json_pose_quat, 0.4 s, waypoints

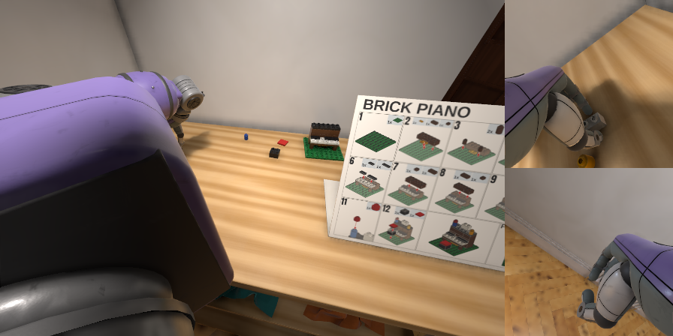R 454 -490 327, 0 0 -100, 76 -65 1, 7, tips 17 31 107, 18 63 108, 6 44 74, -10 40 66. L 211 699 22, 0 0 -100, 75 -66 0, 16, tips 15 -25 124, 15 -69 125, 6 -43 74, -10 -40 66. Base. Head 60 40. Camera 171 74 392, 38 66 -64, 87 -50 0
{"right": {"position": [0.454, -0.490, 0.327], "rotation": [0.002, 0.908, 0.420, 0.002], "gripper": 0.007, "thumb": [0.017, 0.031, 0.107], "index": [0.018, 0.063, 0.108], "middle": [0.006, 0.044, 0.074], "ring": [-0.010, 0.040, 0.066]}, "left": {"position": [0.211, 0.699, 0.022], "rotation": [0.000, 0.912, 0.410, -0.001], "gripper": 0.016, "thumb": [0.015, -0.025, 0.124], "index": [0.015, -0.069, 0.125], "middle": [0.006, -0.043, 0.074], "ring": [-0.010, -0.040, 0.066]}, "base": [0.000, 0.000, 0.000], "head": [1.046, 0.700]}

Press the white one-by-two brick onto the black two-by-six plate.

{"right": {"position": [0.454, -0.491, 0.327], "gripper": 0.006, "thumb": [0.017, 0.032, 0.106], "ring": [-0.010, 0.040, 0.065]}, "left": {"gripper": 0.007, "thumb": [0.015, -0.032, 0.124], "index": [0.015, -0.061, 0.125], "middle": [0.006, -0.044, 0.074], "ring": [-0.010, -0.041, 0.066]}}
